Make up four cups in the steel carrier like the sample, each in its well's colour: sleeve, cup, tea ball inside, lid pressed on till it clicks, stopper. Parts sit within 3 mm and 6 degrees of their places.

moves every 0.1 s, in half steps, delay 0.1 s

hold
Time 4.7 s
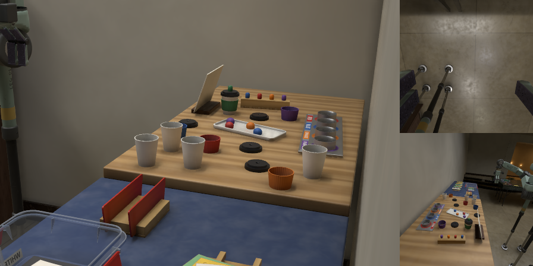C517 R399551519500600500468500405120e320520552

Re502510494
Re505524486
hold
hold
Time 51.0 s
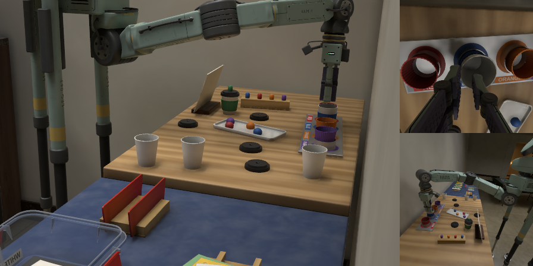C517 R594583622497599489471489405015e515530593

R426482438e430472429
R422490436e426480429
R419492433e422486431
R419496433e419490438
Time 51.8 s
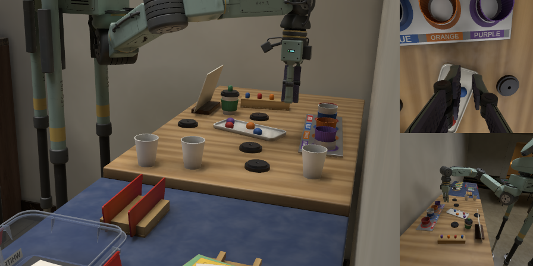C517 R559578592498599489471489405015e477522563

R419500433e410498466
R420498432e410502471
R420498432e408504476
R422498436e412504483
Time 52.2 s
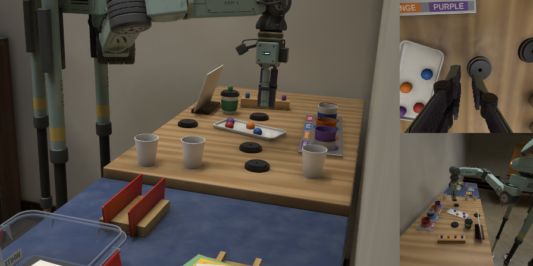C517 R543578579498599489471489405015e462522557

R420498435e408506488
R422500436e411508493
R421500434e413510496
R419500433e413512501
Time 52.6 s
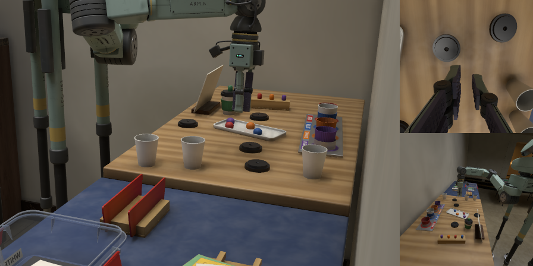C517 R526578564497599489471489405015e442524554

R420502432e418514505
R422508436e423516509
R426516438e428518511
R441524453e445520508
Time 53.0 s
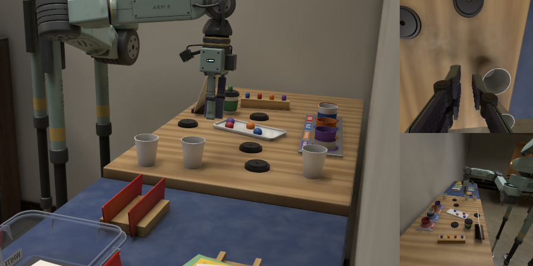C517 R507579548497599489471489405015e419528555

R466532473e465520504
R487528489e487512501
hold
R500502500
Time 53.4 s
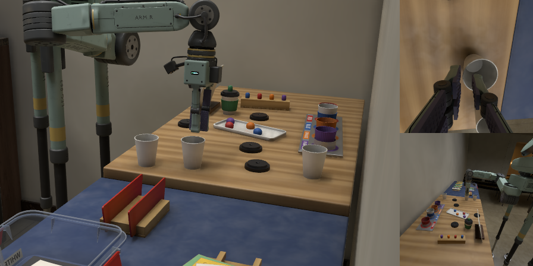C517 R502585544497599489471489405015e414531556

hold
hold
R498514501
R498528501
R498530501
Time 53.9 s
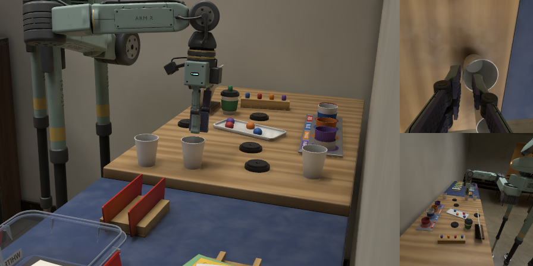C517 R502586545497599489471488405015e414532556

R499526503
R501514502
R500504500
hold
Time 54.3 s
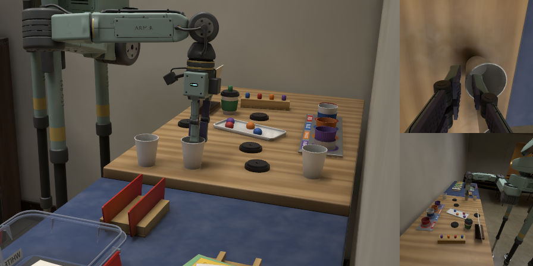C517 R502591545497599489471488405015e414535555

R500500500500500500485
hold
hold
hold
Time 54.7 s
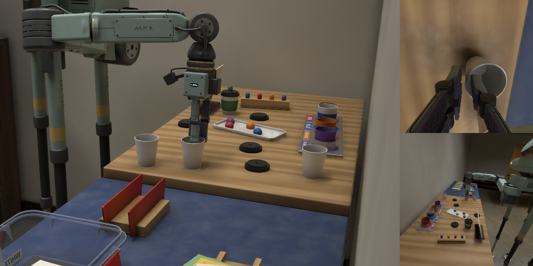C517 R502591545497599489471488405009e414535555

hold
hold
hold
hold
